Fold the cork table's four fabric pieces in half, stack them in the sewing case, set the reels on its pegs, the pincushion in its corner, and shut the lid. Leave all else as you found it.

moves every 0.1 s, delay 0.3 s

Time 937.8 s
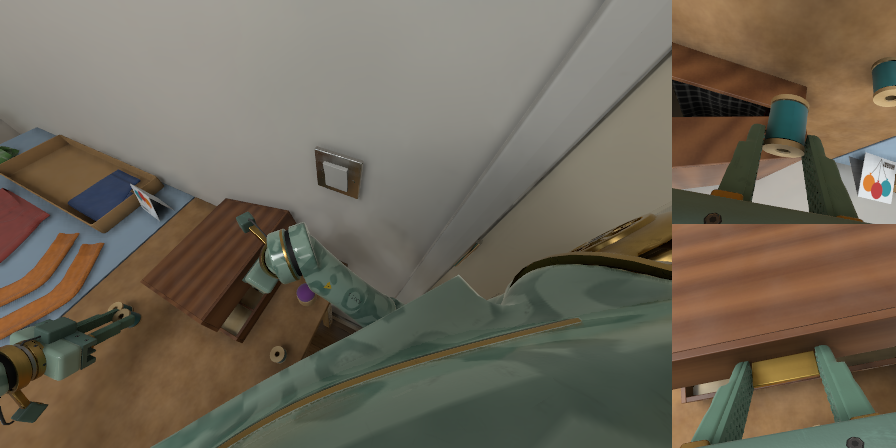C555 R455618304448581527544498590050e539613265 L384629279519574564404500529031e373554179

R508499505500503500500 L505499511500503500500 B499500512
R509500506501503500500 L506499513500503500500 B499500514
R510500506501504500500 L507499513500503500500 B499500516
R511499507500504500500 L508499515500503500500 B498500517
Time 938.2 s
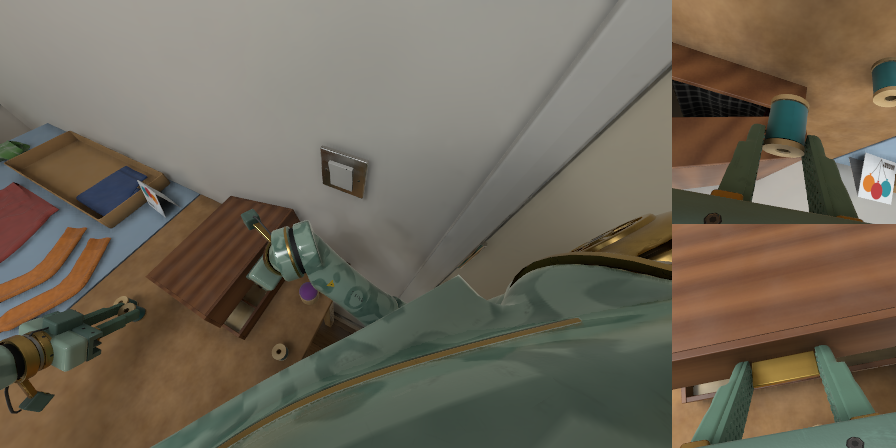C555 R457618306449581528546498589050e540613265 L385629283521574564405500531031e373558182

R511499508500504500500 L509499517500504500500 B498500519
R512499508500505500500 L509499518500504501500 B498501520
R513499508500505500500 L509499518500504501500 B498501521
R513500508501505500500 L510500518500504500500 B498500522
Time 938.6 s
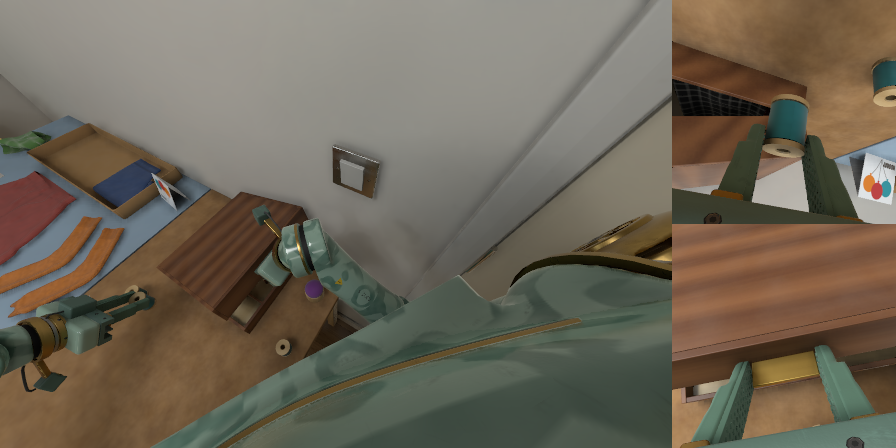C555 R461618309450581531550498586050e542613265 L388629289524574562407500536031e374564186

R514500507501505500500 L511499519500504500500 B498500523
R514500508501505500500 L513499520500505500500 B498500524
R514499507500505500500 L512499519500505500500 B498500524
R514499507500505500500 L512499518501504500500 B498500523
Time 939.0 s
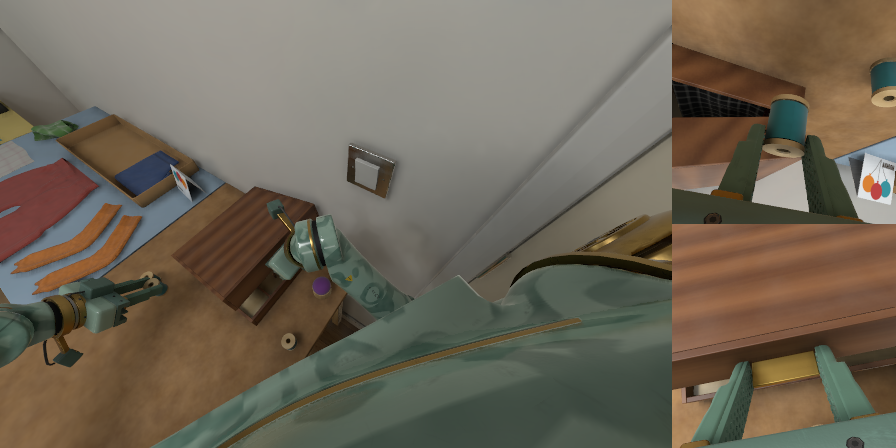C555 R467618313453581534557498582050e546614265 L393629298529575560410500543031e375572195

R514500507500505500500 L512499518501504500500 B498501523
R514500507501505500500 L513499518500504500500 B498501523
R513500506501504500500 L513499517500504500500 B498500522
R512500505500504500500 L512500516500504500500 B498500521
